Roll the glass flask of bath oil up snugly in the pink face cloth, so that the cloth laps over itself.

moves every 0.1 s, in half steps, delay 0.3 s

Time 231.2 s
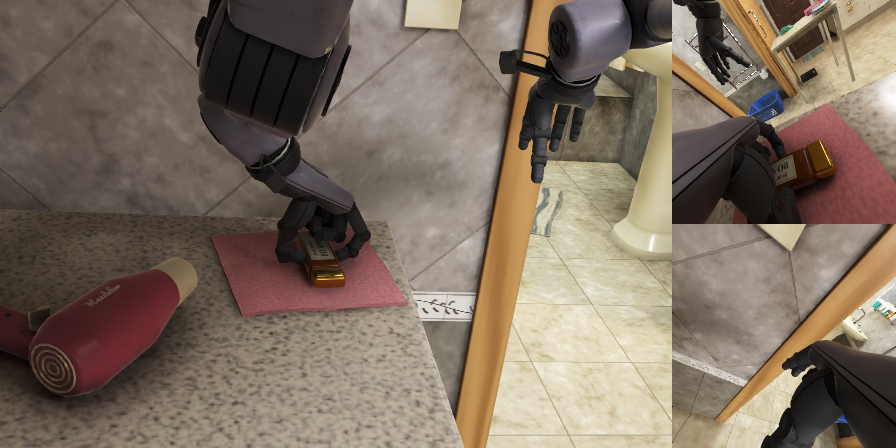C527 R574602512500600500513500599096t515488623i526605624m505606625r484606622l460602603e602520418 L504627474500600500410500457020t515478609i523429610m505456567r488459560l473462554e492543395

L486482497500496500500
L476486489500494500500m500499498r500499499l500499499
L471494489500494500500
L479500492
L493500498500498500500l500499499
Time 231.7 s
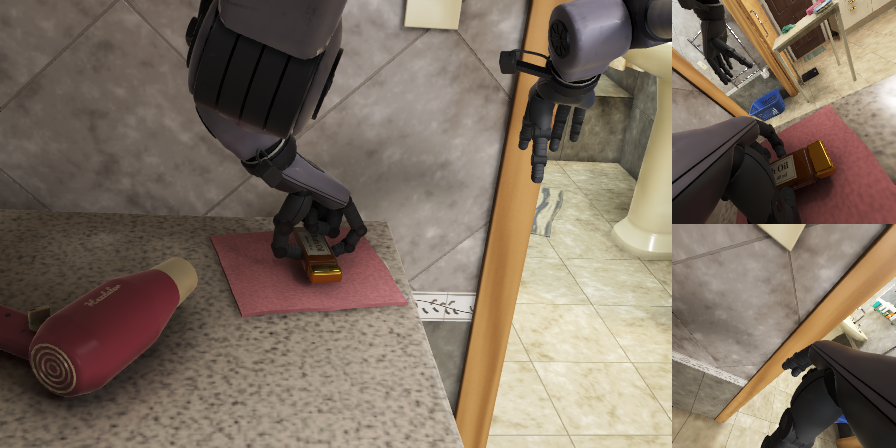C527 R574602512500600500513500599096t515488623i526605624m505606625r484606622l460602603e602520418 L502625474500600500411500455020t515478609i523429610m505456564r488458557l473461552e491543394

hold
hold
L497504500
L497510500500498500500
L499512501
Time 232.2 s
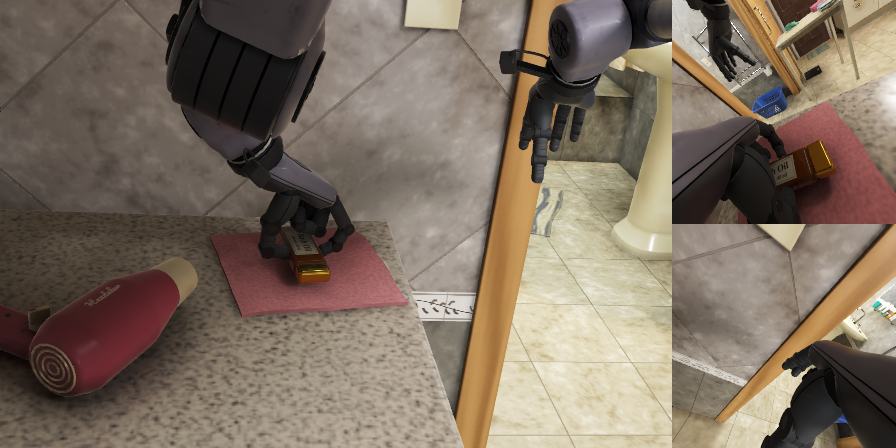C527 R574602512500600500513500599096t515488623i526605624m505606625r484606622l460602603e603520418 L499624472499600500412500453021t515478609i523429610m505455563r488457556l472460551e488542391

L500510500
L500506500
hold
hold
Lt502488496i499513495
